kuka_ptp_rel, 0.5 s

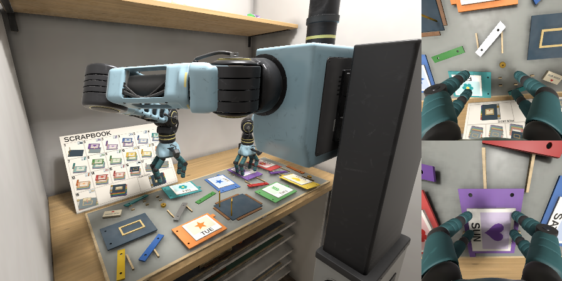R joints 87 36 -126 83 -88 52 137, 491 -218 36, 0 0 -100, -1 100 0, 64, tips 19 -40 131, 19 41 131, -19 40 131, -19 -41 131. L joints 91 45 -113 99 -93 68 140, 472 196 130, 0 0 -100, 9 100 0, 72, tips 19 44 131, 19 -44 131, -19 -44 131, -19 44 131. Torso joints 763. Base. Camera -256 520 501, 78 -55 -29, -58 -82 -1

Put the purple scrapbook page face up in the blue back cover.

R: PTP_REL {A1 4.55, A2 2.59, A3 0.53, A4 5.50, A5 0.09, A6 3.33, A7 -1.71}
R: GRIP(45.8)
R: SET_thumb({thumb_x 0.0, thumb_y 21.8, thumb_z -5.9})
R: SET_index({index_x 0.0, index_y -32.7, index_z -11.8})
R: SET_middle({middle_x 0.0, middle_y -32.0, middle_z -11.8})
R: SET_ring({ring_x 0.0, ring_y 32.1, ring_z -11.8})
L: PTP_REL {A1 0.06, A2 0.14, A3 -0.03, A4 0.25, A5 -0.09, A6 -0.01, A7 0.12}
L: GRIP(72.8)
